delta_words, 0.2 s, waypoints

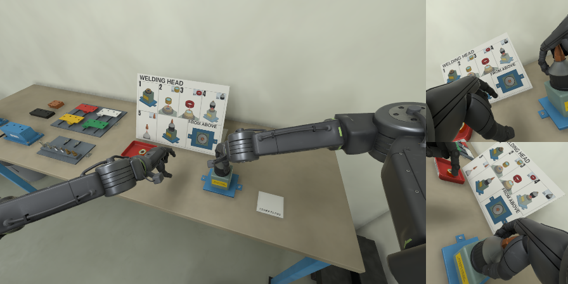R 33 481 373, 0 100 -1, -26 1 97, 44, tips 11 11 105, 21 67 105, 6 67 105, -8 34 49, -18 33 44. L -137 461 353, 34 91 24, -6 28 -96, 39, tips 13 -4 104, 13 -75 105, 6 -36 62, -8 -34 56, -18 -33 50. Base. Head -6 45. Camera 604, 0 71 70, 100 0 0

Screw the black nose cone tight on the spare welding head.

R left 3 cw 22 close 14t506539487i498479495m499479493r500500500l500501500 L right 0 tipaway 0 close 1t499501500i500500500m500500499r500500499l500500500 B501500500
